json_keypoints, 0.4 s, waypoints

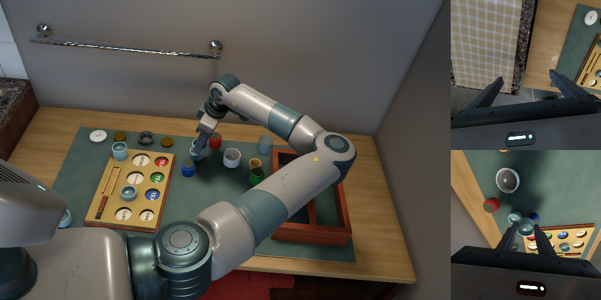R 591 -400 130, 16 20 -97, -81 59 -1, 46. L 648 274 280, 0 0 -100, 0 -100 0, 128. Base. Camera -227 -185 1015, 64 -24 -73, -27 -96 8
{"right": {"points": [571.8, -424.4, 245.9, 617.2, -419.8, 130.2, 564.3, -381.0, 129.5]}, "left": {"points": [648.2, 273.6, 400.4, 647.9, 199.8, 280.3, 647.8, 347.8, 280.5]}, "base": [0.0, 0.0, 0.000]}

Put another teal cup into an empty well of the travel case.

{"right": {"points": [510.1, -282.5, 235.0, 539.7, -253.4, 119.0, 484.2, -249.8, 119.1]}, "left": {"points": [648.1, 273.6, 400.4, 647.9, 199.8, 280.3, 647.8, 347.8, 280.5]}}
